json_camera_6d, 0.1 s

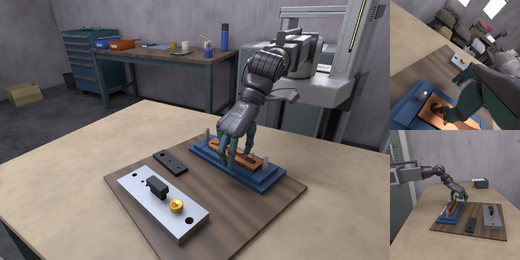R 108 66 567, 4 88 47, -74 34 -58, 62, tips 15 10 122, 24 86 123, 6 86 123, -8 31 78, -18 32 70. Base. Camera 407, -3 -88 -48
{"arm": {"position": [0.108, 0.066, 0.567], "rotation": [0.667, 0.330, -0.668, -0.744, 0.339, -0.575], "gripper": 0.062, "thumb": [0.015, 0.010, 0.122], "index": [0.024, 0.086, 0.123], "middle": [0.006, 0.086, 0.123], "ring": [-0.008, 0.031, 0.078], "little": [-0.018, 0.032, 0.070]}, "base": [0.000, 0.000, 0.000]}

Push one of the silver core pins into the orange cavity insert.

{"arm": {"position": [0.107, 0.073, 0.570], "rotation": [0.667, 0.331, -0.668, -0.745, 0.327, -0.582], "gripper": 0.063, "thumb": [0.015, 0.008, 0.123], "index": [0.024, 0.087, 0.123], "middle": [0.006, 0.087, 0.123], "ring": [-0.008, 0.031, 0.078], "little": [-0.017, 0.033, 0.070]}, "base": [0.000, 0.000, 0.000]}
